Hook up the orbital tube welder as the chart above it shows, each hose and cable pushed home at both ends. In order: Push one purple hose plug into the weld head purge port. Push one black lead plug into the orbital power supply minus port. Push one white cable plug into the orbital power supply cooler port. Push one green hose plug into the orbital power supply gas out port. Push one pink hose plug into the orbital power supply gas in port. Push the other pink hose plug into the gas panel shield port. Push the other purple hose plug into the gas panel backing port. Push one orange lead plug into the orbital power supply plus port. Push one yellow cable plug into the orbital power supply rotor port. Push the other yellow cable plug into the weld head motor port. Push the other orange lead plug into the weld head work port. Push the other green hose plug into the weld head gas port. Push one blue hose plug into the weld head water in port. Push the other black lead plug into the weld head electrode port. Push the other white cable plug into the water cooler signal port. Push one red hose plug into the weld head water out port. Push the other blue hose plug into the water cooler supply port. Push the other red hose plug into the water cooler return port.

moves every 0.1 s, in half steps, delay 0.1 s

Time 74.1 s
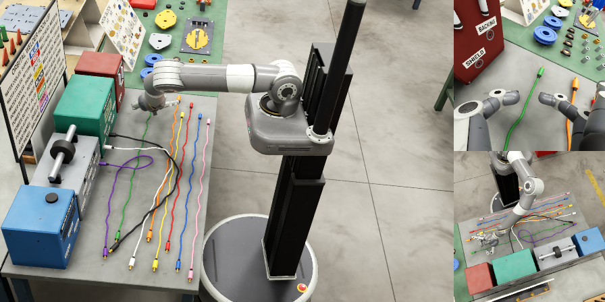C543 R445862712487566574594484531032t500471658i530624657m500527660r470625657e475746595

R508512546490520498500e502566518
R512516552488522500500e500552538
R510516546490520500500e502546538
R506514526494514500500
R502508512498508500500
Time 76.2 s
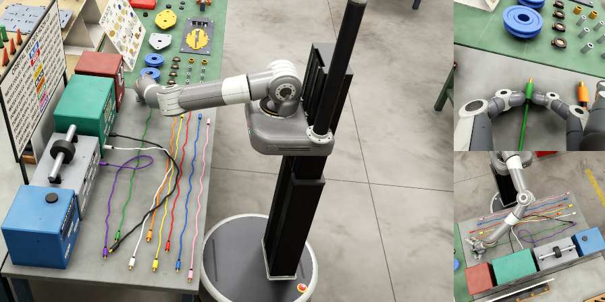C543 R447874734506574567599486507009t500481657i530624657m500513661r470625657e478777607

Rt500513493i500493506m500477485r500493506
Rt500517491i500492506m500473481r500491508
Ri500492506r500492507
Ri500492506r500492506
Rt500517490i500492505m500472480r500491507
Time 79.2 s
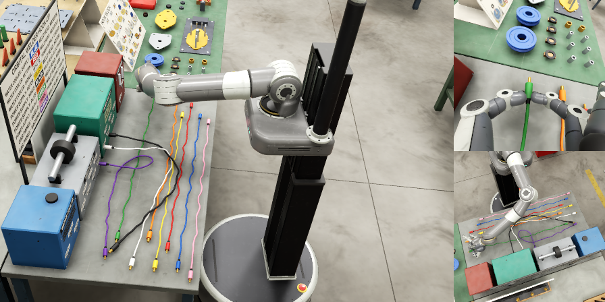C543 R448856731503574567599486510006t500483658i530626656m500513662r470624658e474759602

R510446476508484500500e504434468
R510458480508486500500e506422488
R510460482508486500500e510394516
R514470484506488500500
R510476482506488500500e524384570
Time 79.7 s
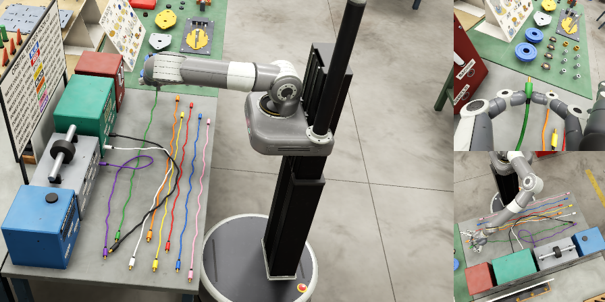C543 R451840725493569572596485524006t500483658i530626656m500512662r470624658e475733598

R504478482506488500500e528406564
R500478482506488502500e528426550
R502478482506488502500e524446536
R504476476506486502500e526448530
R506472462508476502500e532440532
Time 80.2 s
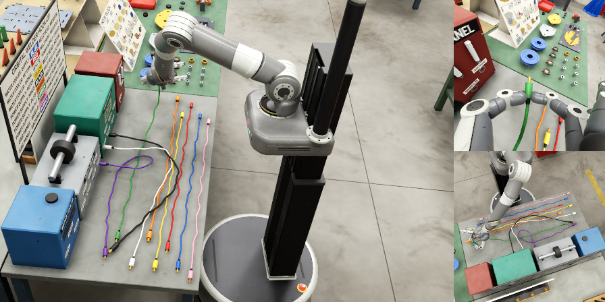C543 R452833720484564575592484534006t500482658i530626656m500512662r470624658e482709613

R506470450510468504500e536440532
R504478442510464504500e530456528
R500490442508462504500e522472524
R494502442504462504500
R490514442500462502500
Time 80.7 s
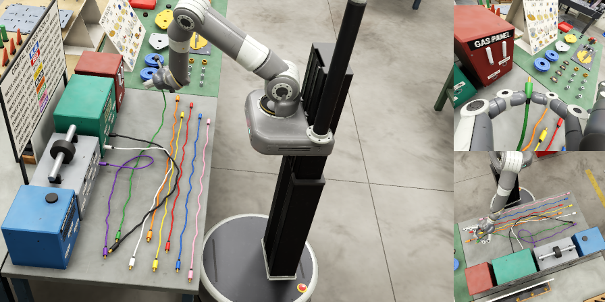C543 R453826706460557572579482558006t500483658i530626656m500512662r470624658e490696620

R488522444496464498500
R484532448494464496500
R478540452492464494500
R474548458492464490500
R470556462492464488500
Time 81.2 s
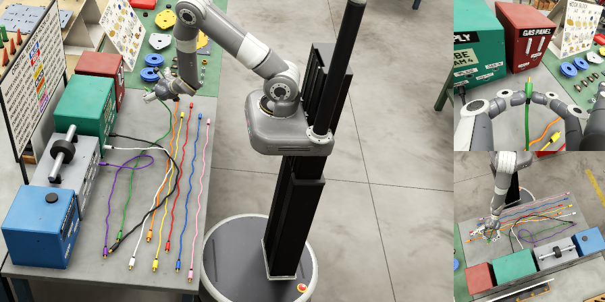C543 R448833690439560552554483582006t500483658i530626656m500512662r470624658e491696627

R464562464490464486500e486534528
R460566470490466484500
R454570474492468482500
R448574480492468482500
R444574484494470486500
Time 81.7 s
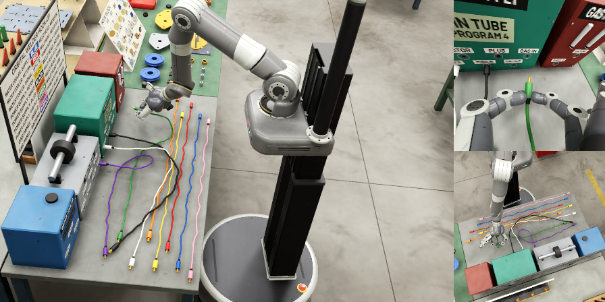C543 R437851680435572526522484596006t500483658i530626656m500512662r470624658e487706635

R444568492496480490500e480560518
R450552496498490494500
R462532496500496498500
R478516500
hold
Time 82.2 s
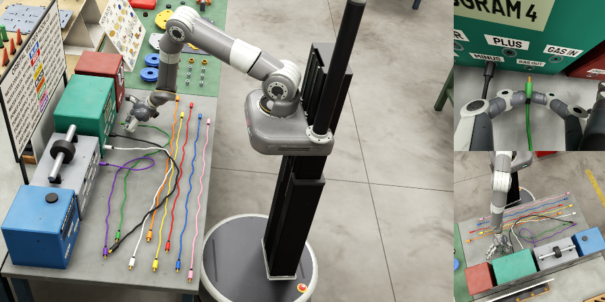C543 R422867677438577513504486599006t500483658i530626656m500512662r470624658e483720639

hold
hold
hold
hold
R492496500
R486494498500502498500
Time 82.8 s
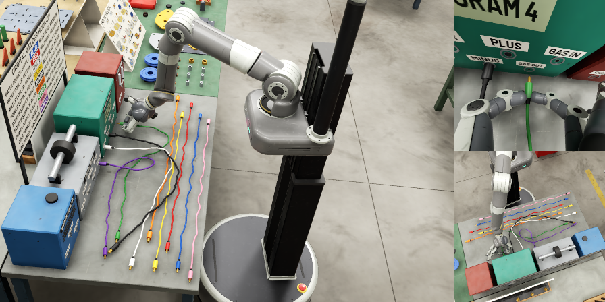C543 R421867677438577513504486599006t500483658i530626656m500512662r470624658e483721639

R484496498500502496500
R486498498500500496500
R488498500
R488498500
R488500500
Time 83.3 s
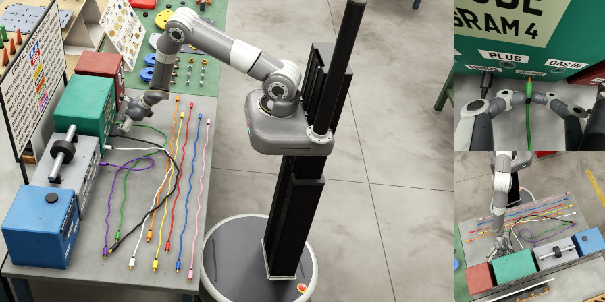C543 R417867677440579514505486599006t500483658i530626656m500512662r470624658e483721639

R488500500
R488498500
R486498500
hold
hold
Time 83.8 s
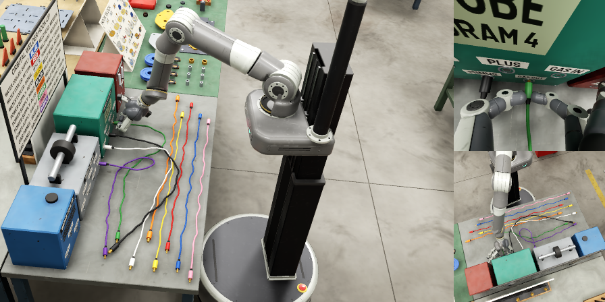C543 R415867677440579514505486599006t500483658i530626656m500512662r470624658e483721639

hold
hold
Rt500514492m500476484r500498502
R498498500t500506497m500490495r500499501
R502500498t500499500m500501500r500500499
R506502498500502504500t500498500m500502500r500501499
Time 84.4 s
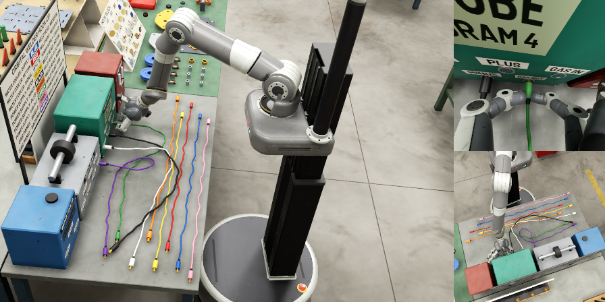C543 R415867677440579514505486599006t500482658i530626656m500512662r470623658e483721639

R514504498500502506500t500496500m500503500
R518504500502502506500t500495500m500505500
R518506500502502506500t500498500
R514504500500500506500m500503499e496508494
R510502502500500504500t500502500i500499501e498506498
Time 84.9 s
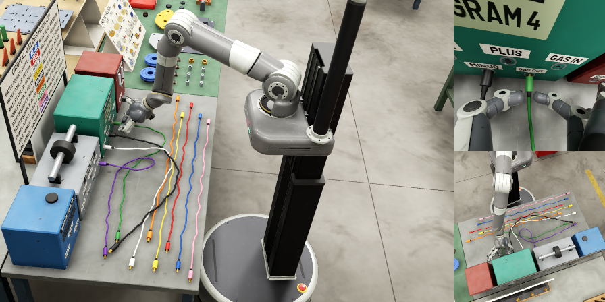C543 R419868677436575515507486599015t500478658i530626656m500517662r470622660e482722638

Rm500500499r500503497
R500500500
hold
Rt500504499m500495499
Rt500505499m500494499r500503497
R500500500t500505500
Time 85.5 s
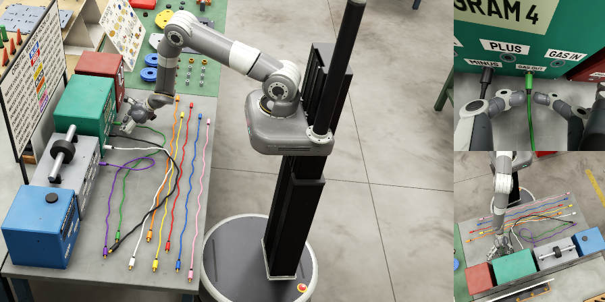C543 R420868677435575515507486599011t500482658i530625657m500516660r470622660e482723638

Rt500504500m500495500
Rt500503500m500495500
Rt500504500m500495500
Rt500501500m500499500
Rt500506496i500497503m500490494r500502498
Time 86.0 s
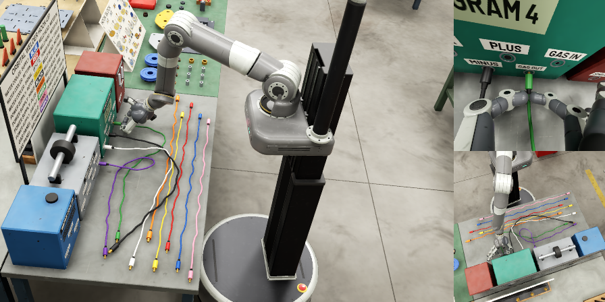C543 R420868677435575515507486599001t500486659i530625657m500510661r470621660e482723638

Rt500512492i500493506m500479487r500499501
Rt500517488i500493506m500472480r500495504
Ri500492506r500493506
Rt500518488i500492506m500472479r500492506
R498498498i500492506r500493505
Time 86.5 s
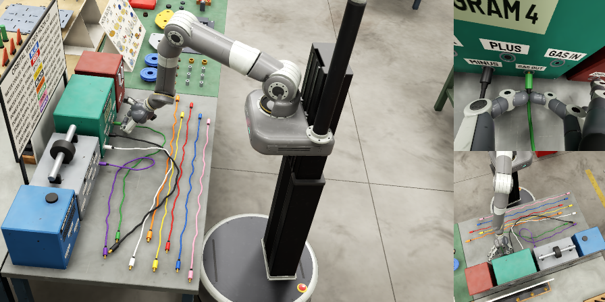C543 R420868677435575515507486599000t500486659i530616664m500510661r470615665e482723638

R494496498i500492505
R490494500i500492505m500471479r500499501
R484494500i500492505
R478496498i500492505
R474496498
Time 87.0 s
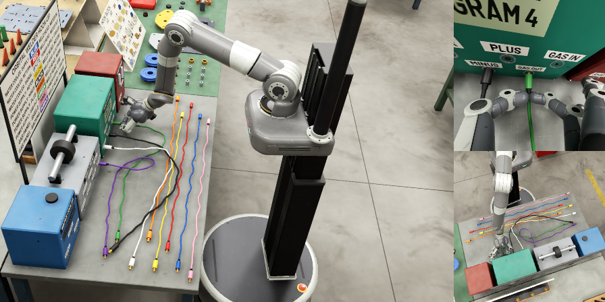C543 R420867677436575515507486599000t500487659i530604672m500510661r470608670e482722638

R470496498
R466496498
R470498498
hold
hold
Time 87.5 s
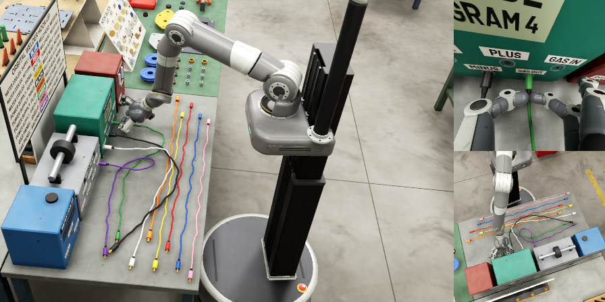C543 R418867677436575516508486599000t500487659i530600675m500510661r470608670e482723637

R474500498t500515489i500502499m500475482r500501499
R478498498t500504495i500512493m500490491r500507494
R482494498t500490499i500515491m500509498r500509494
R490484498t500485501i500520485m500516500r500512491
R516462496t500483502m500519501r500512491
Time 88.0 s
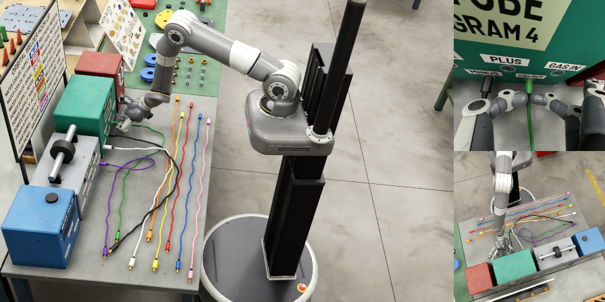C543 R416866677435575515507486599006t500483657i530612667m500513658r470615665e482722637

R536440500500502502500t500490501m500511501e518442492
R546444502500514506500t500496500i500507493
R554464504502526512500i500507494
R560478504506530516500
R566486506508530518500i500504497e488506464
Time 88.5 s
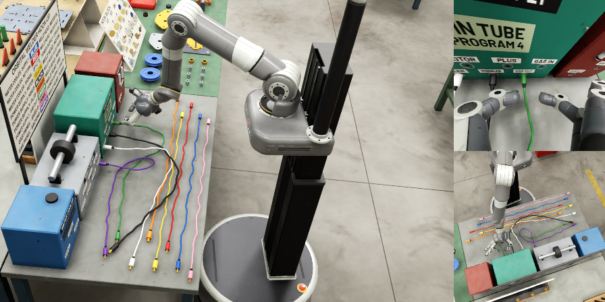C543 R427854677433570525521486597033t500471658i530621661m500527660r470623659e485711633

R572494508510532516500i500503497e486518470
R576500508510534516500e486524480
R582504510510536514500e484530482
R592508512508536510500e484534484
R596512512506536508500
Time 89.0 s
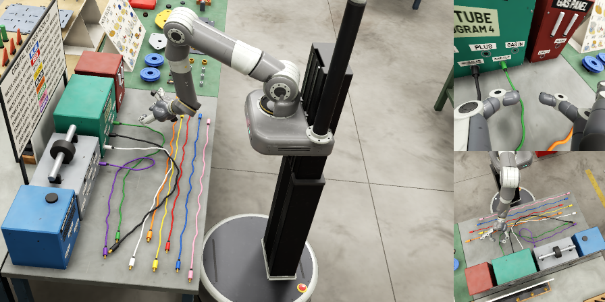C543 R448852680436558550551483584033t500471658i530625657m500527660r470623659e482714627

R600516512506536504500
R602518514502538500500
R604518514498536498500
R604520516496536496500
R602522516492534494500
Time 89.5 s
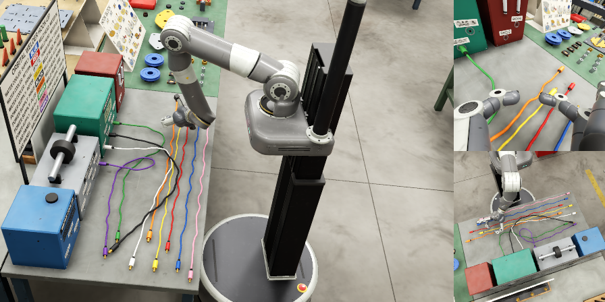C543 R476856684456557569576483562033t500471658i530625656m500527660r470623659e479722626

R600522514488534494500
R598524514484534494500
R592524516482534494500
R584524514482532494500
R570522510484528494500
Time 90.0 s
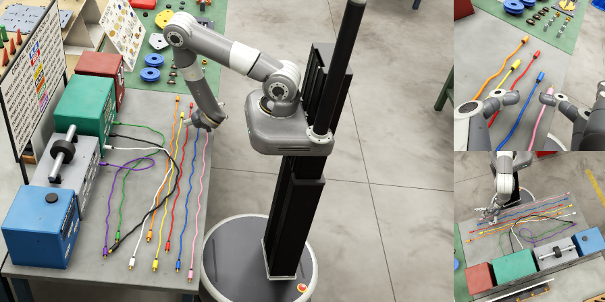C543 R504863688482568571592486537033t500471658i530625656m500527660r470623659e481723636

R552520508486524496500
R532516506490516498500
R516510504494510498500
R506506502
R502502500
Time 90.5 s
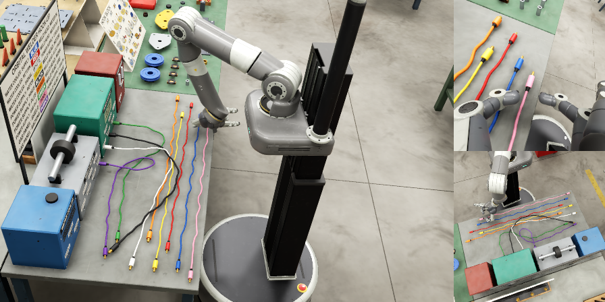C543 R514868690495575566596486523033t500471658i530625656m500527660r470623659e484723645

hold
hold
R498504508t500504500m500496500
R498508518500502500500t500505500m500495500
R500512524
R498516524500504500500t500504500m500495500
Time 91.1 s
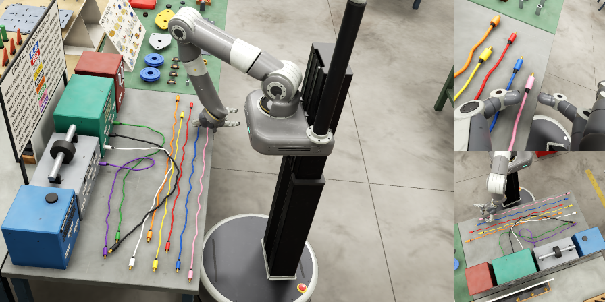C543 R514869692496575566597486522027t500473658i530625656m500524660r470623659e485723646

R498522520m500495500
R500524516500502500500t500503499m500495500
R500518510t500503499m500495500
R500512504t500504500m500495500
R502512502m500495500
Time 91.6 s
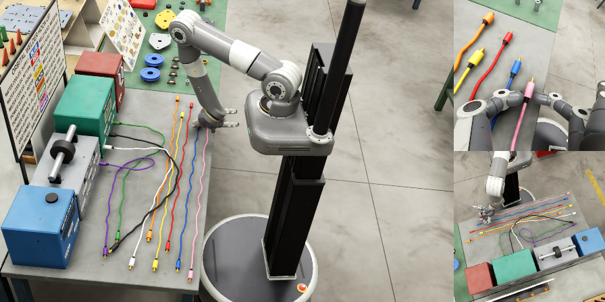C543 R514873697497575566597487520016t500478657i530625656m500517660r470623659e485728649

Rt500504500m500495500
Rt500504500m500495500
Rt500501500m500495500
Rt500503499i500499501m500496498
Rt500504499i500496503m500495497r500500499
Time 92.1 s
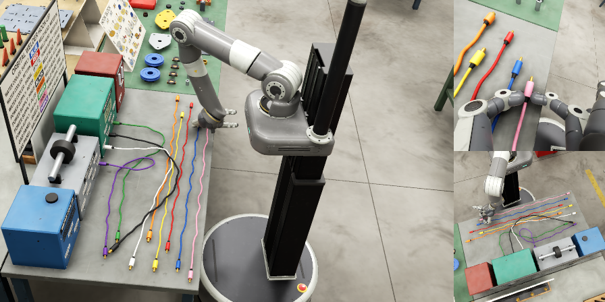C543 R513874697495575566597488520008t500480658i530625656m500511660r470623659e485728650

R504508502i500495505r500499501
Rt500505499i500494505m500494497r500499501
Ri500495504r500499500
Rt500506498i500496503m500493496
Ri500496503m500492496r500499501
